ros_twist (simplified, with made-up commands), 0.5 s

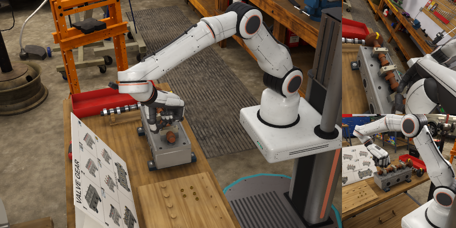R 559 91 154, 0 2 -100, -80 -60 -1, 0, tips 25 54 154, 26 79 157, 10 62 98, -14 58 87, -30 57 79. Base. Camera 758 1172 958, -17 -81 -56, -97 24 -5

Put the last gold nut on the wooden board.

twist: {linear: {x: -0.002, y: -0.006, z: 0.001}, angular: {x: 0.00, y: 0.01, z: 1.97}}
gripper: {position: 0.000}
thumb: {thumb_x: 0.001, thumb_y: 0.007, thumb_z: -0.004}
index: {index_x: 0.001, index_y: -0.006, index_z: -0.003}
middle: {middle_x: 0.000, middle_y: 0.001, middle_z: -0.008}
ring: {ring_x: -0.002, ring_y: 0.001, ring_z: -0.005}
little: {little_x: 0.000, little_y: 0.003, little_z: -0.006}
cmd_vel: {linear: {x: 0.000, y: 0.000}, angular: {z: 0.000}}
